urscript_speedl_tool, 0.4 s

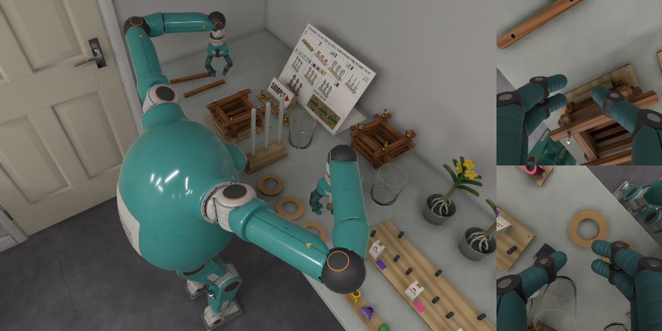R 245 972 619, 0 100 -1, -97 0 23, 25, tips 0 -22 146, 12 21 147, -12 20 146. L -117 1020 1342, -1 100 -1, 100 1 2, 26, tips 0 22 146, 12 -21 147, -12 -21 147. Base. Camera 1178, 1 78 63, 100 -1 0

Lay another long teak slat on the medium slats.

speedl(in_tool([0.000, 0.000, 0.000, 0.00, 0.00, 0.00]), a=5) # right
rq_move(204) # right
set_thumb([0.000, 0.000, 0.000]) # right
set_index([0.000, 0.000, 0.000]) # right
set_middle([0.000, 0.000, 0.000]) # right
speedl(in_tool([0.117, -0.074, 0.144, 0.00, 0.00, 1.37]), a=5) # left
rq_move(203) # left
set_thumb([0.000, 0.000, 0.000]) # left
set_index([0.000, 0.000, 0.000]) # left
set_middle([0.000, 0.000, 0.000]) # left
set_base([0.000, 0.000, 0.000])
